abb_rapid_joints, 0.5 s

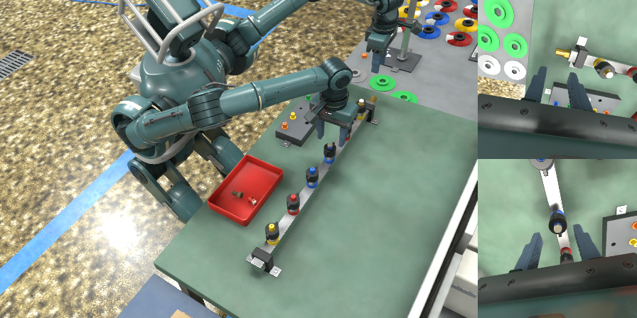R joints 124 -2 -115 62 -48 87 -36, 496 36 138, 0 -1 -100, -100 -1 0, 51. L joints 129 50 -115 79 -68 101 -153, 493 344 167, 0 0 -100, 1 -100 0, 34. Torso joints 247. Base. Camera 829 -722 986, -44 50 -74, 82 56 -11
T_ROB_R: MoveAbsJ [124.4,-2.1,-115.1,62.0,-48.1,86.7,-35.7], vmax, fine, tool0;
T_ROB_R: g_MoveTo 50.5;
T_ROB_L: MoveAbsJ [129.1,49.9,-114.7,78.9,-67.5,101.0,-153.4], vmax, fine, tool0;
T_ROB_L: g_MoveTo 33.9;
Set_torso [247.2];
Set_base [0.0,0.0,0.0];

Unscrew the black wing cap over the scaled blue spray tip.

T_ROB_R: MoveAbsJ [122.1,-1.1,-116.3,66.2,-50.1,82.2,-33.8], vmax, fine, tool0;
Set_base [0.1,-0.1,0.0];
